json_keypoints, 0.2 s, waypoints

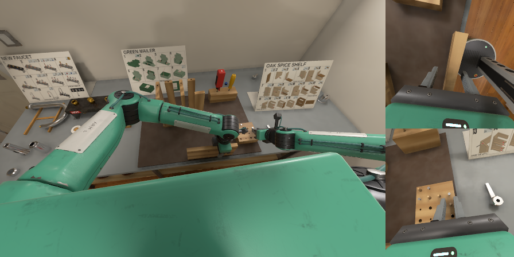R 441 -427 77, 66 0 -75, -2 -100 -1, 20. L 355 -180 95, 1 2 -100, -100 3 -1, 60. Base. Head -9 58. Camera 123 -14 707, 52 -8 -85, -15 -99 0
{"right": {"points": [361.0, -426.0, 166.5, 441.0, -406.7, 77.0, 440.3, -446.4, 76.6]}, "left": {"points": [353.9, -182.1, 214.7, 314.8, -178.8, 94.5, 394.5, -181.6, 95.0]}, "base": [0.0, 0.0, 0.000], "head": [-0.150, 1.015]}

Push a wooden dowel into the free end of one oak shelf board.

{"right": {"points": [360.4, -426.2, 158.9, 440.4, -406.9, 69.4, 439.7, -446.6, 69.0]}, "left": {"points": [352.9, -181.6, 198.0, 313.6, -179.0, 77.7, 394.2, -181.1, 78.4]}}
